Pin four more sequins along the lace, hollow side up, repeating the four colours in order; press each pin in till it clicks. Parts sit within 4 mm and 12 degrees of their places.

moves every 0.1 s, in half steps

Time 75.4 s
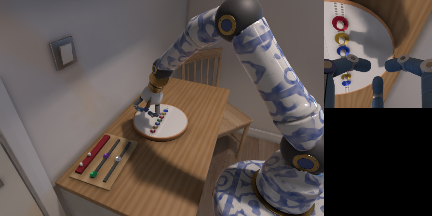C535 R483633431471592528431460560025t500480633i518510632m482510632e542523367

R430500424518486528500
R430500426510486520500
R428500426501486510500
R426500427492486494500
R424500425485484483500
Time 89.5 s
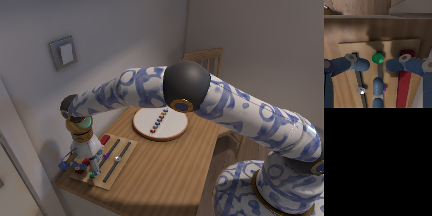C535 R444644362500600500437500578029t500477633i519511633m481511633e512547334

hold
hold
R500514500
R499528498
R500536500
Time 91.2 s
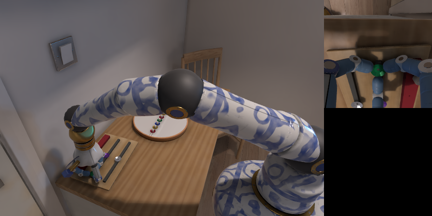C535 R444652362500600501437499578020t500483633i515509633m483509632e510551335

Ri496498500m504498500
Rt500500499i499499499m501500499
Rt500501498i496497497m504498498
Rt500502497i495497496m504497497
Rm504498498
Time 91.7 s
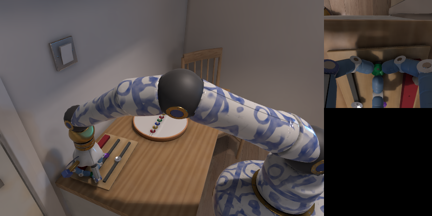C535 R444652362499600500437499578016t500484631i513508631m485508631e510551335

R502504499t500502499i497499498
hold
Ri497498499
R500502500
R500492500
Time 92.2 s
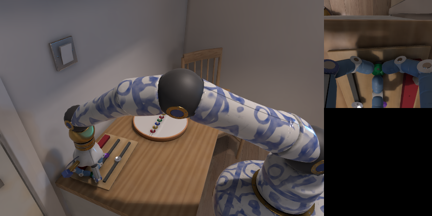C535 R444652362499600500437499578016t500484631i514508632m485508631e510551335

R503480503
R509462512502500506500
R519448526502500516500
R535440544506500523500e550418501
R546440564510500528500e562410508
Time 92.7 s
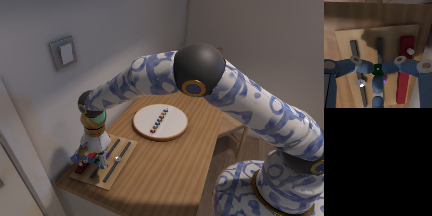C535 R449641369487599503438489578016t500484632i514508632m485508631e517539335

R554450579512500530500e566416522
R561464587514500529500
R563480589518502528500
R563490589519502526500i497497498
R564498590521502525500
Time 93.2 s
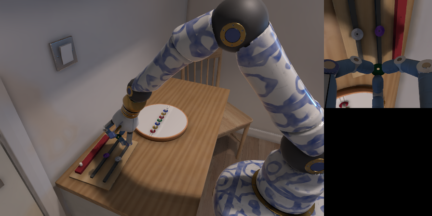C535 R464633392461591518445462574016t500484632i514507632m485508631e534521346

R564502592525502522500
R564500592525504516500
R562498591521504509500
R560498593512504497500i497500498m502498498
R559500596504504484500
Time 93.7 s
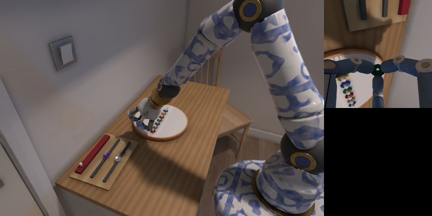C535 R480633417456583533450446568016t500484632i514506632m485508632e549518366

R557500595496504476500
R557500595488502472500
R559498596485502469500
R559500596483502469500t500501500
R559508594480502472500
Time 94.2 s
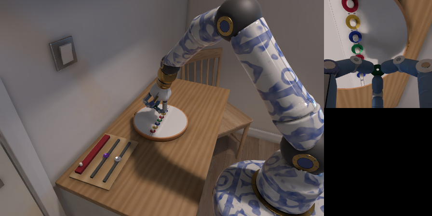C535 R496634442479595523440469574016t500484632i513506631m485508631e542524370

R559516594479502475500
R555526587477502475500
R546534577475500478500t500502499m503498499
R534536557479500483500
R522530535483500490500
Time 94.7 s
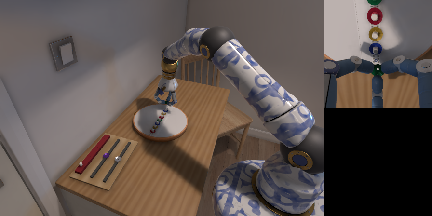C535 R509642461499600502437497578016t500484632i513506631m484508632e539544390

R509516516m503498498
R502506506498500499500
hold
hold
R499510496
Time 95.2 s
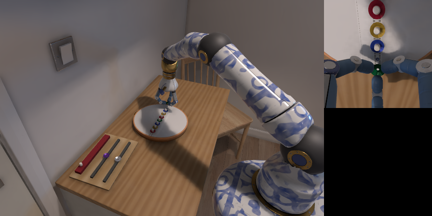C535 R510643462500600500437500578016t500484632i513506631m485508632e539549393

R500522494
R498528494
R499526498
R500520500
R500514500
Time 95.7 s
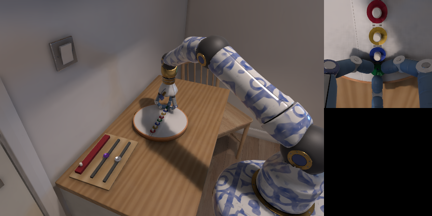C535 R510650461500600500437500578016t500484632i513506631m485508632e539552394

R500506500
hold
hold
Rt500501499i499500499m502499499
Rt500500501i499500500m501500500
Rt500499500i501500500m499500500
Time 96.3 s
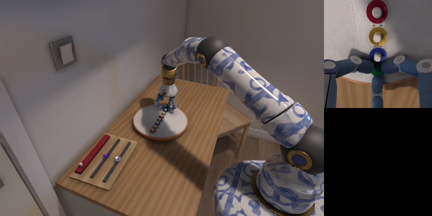C535 R510650461500600500437500578016t500484632i513507632m485508632e538552394

Rt500498500i502501500m498501500
Rt500497500m497501500
Rt500497500i503502500m497502500
Rt500497500i503502500m499501500
Ri503502501m500501501
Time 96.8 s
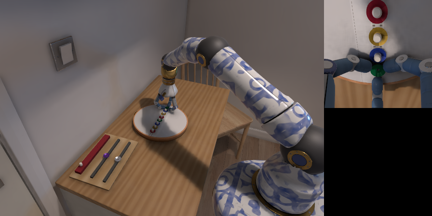C535 R510650461500600500437500578024t500480632i517509631m482509632e538552394

R500490500t500498500i502502501m500501501
R500474500
R493458489505498503500
R478448473510496506500
R462446452517494510500
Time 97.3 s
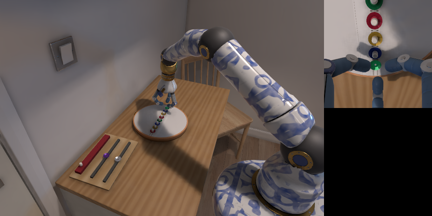C535 R506641458497600505436494576026t500479632i518510632m482510632e539545390

R447452434523490517500e497418420
R439462421524488520500
R436474418525488522500
R434484418523488523500
R434494416521486525500
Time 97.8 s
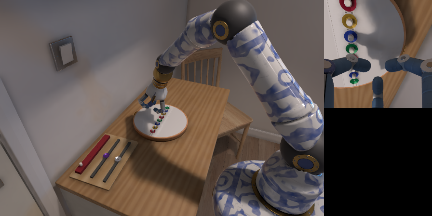C535 R489634438476594525432465565026t500479632i518510632m482510632e540526370

R431498415521486525500
R432500419520488528500
R432500417516486527500
R435500420511486524500
R430500417504486514500
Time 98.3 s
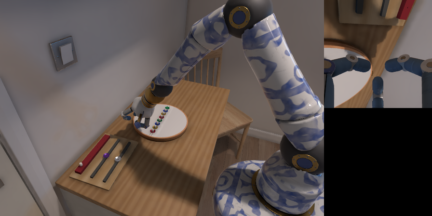C535 R471633416452581534436442550026t500479632i518510632m482510632e545520366

R429498420494486502500
R429500420487486491500
R429500420483486482500
R427498420484486478500
R426500418484486473500
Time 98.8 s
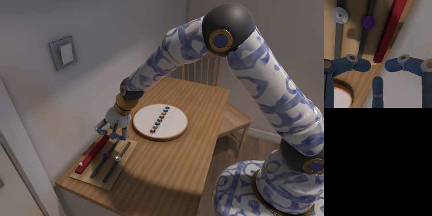C535 R452634394460590517423457547026t500479632i518510632m482510632e531525350

R429504422486488473500
R427512420488488472500
R430522424490488472500
R436530430490488472500
R449534443493488473500
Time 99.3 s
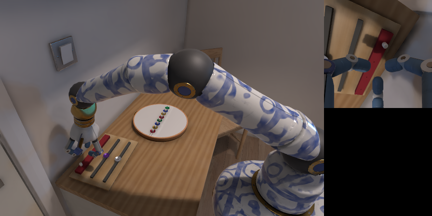C535 R434639373485599505410484541026t500479632i518510632m482510632e515544341

R465532462494490479500
R480520480496494486500
R492508494
hold
hold
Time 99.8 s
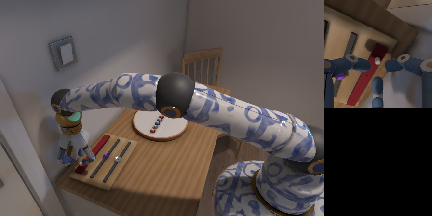C535 R431643370494600503408493538026t500479632i518510632m482510632e509557342

R498516501t500501500
R498532501t500503499i497499498m503498498
R498534501t500502500i498499500m502499500
R498526499m501499500
R499514498t500502499i497498499m503498499
